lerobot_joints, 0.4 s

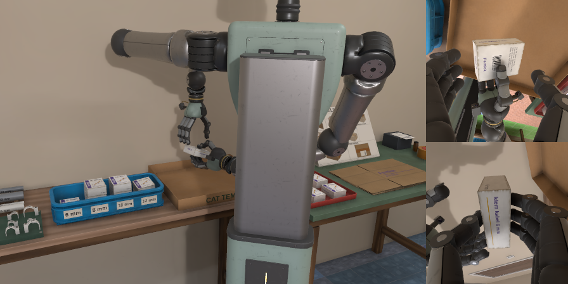R joints 31 -5 -113 71 50 -10 -119, 375 330 964, 57 82 -1, -31 20 -93, 28, tips 0 -23 144, 23 22 146, 0 22 146, -23 22 146. L joints 97 71 -110 125 -78 -5 -73, 387 346 1025, -2 -1 -100, 81 -59 -1, 97, tips 0 59 146, 23 -56 147, 0 -56 147, -23 -56 147. Torso joints 878. Base. Camera -1098 -35 1488, 93 19 -30, 21 -98 2
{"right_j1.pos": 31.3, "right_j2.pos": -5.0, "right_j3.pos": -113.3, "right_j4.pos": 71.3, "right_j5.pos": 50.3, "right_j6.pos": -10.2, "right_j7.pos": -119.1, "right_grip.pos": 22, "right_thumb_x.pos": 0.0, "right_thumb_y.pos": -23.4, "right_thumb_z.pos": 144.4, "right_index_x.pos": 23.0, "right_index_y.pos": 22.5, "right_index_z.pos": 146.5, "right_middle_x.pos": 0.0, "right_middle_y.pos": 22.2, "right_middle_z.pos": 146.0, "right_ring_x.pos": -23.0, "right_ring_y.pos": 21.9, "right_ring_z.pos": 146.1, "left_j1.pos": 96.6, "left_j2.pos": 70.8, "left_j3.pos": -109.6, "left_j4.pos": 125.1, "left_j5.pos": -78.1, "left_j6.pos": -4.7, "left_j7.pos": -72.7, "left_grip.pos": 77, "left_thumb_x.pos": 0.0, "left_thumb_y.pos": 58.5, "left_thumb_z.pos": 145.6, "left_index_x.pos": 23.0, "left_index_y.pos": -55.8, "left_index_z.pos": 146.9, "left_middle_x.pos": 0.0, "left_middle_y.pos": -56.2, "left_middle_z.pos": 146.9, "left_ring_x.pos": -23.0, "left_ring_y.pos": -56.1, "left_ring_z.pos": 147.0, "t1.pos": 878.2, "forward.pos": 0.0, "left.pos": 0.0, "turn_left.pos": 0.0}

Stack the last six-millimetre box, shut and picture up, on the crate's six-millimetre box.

{"right_j1.pos": 22.1, "right_j2.pos": -2.4, "right_j3.pos": -98.8, "right_j4.pos": 73.6, "right_j5.pos": 40.1, "right_j6.pos": -2.0, "right_j7.pos": -79.6, "right_grip.pos": 11, "right_thumb_x.pos": 0.0, "right_thumb_y.pos": -17.1, "right_thumb_z.pos": 142.6, "right_index_x.pos": 23.0, "right_index_y.pos": 19.9, "right_index_z.pos": 145.7, "right_middle_x.pos": 0.0, "right_middle_y.pos": 19.5, "right_middle_z.pos": 145.4, "right_ring_x.pos": -23.0, "right_ring_y.pos": 19.2, "right_ring_z.pos": 145.4, "left_j1.pos": 102.1, "left_j2.pos": 70.6, "left_j3.pos": -114.4, "left_j4.pos": 126.1, "left_j5.pos": -77.7, "left_j6.pos": -3.5, "left_j7.pos": -71.8, "left_grip.pos": 78, "left_thumb_x.pos": 0.0, "left_thumb_y.pos": 59.3, "left_thumb_z.pos": 145.4, "left_index_x.pos": 23.0, "left_index_y.pos": -55.9, "left_index_z.pos": 146.8, "left_middle_x.pos": 0.0, "left_middle_y.pos": -57.3, "left_middle_z.pos": 146.8, "left_ring_x.pos": -23.0, "left_ring_y.pos": -57.1, "left_ring_z.pos": 146.8, "t1.pos": 878.1, "forward.pos": -0.1, "left.pos": 0.1, "turn_left.pos": 0.0}
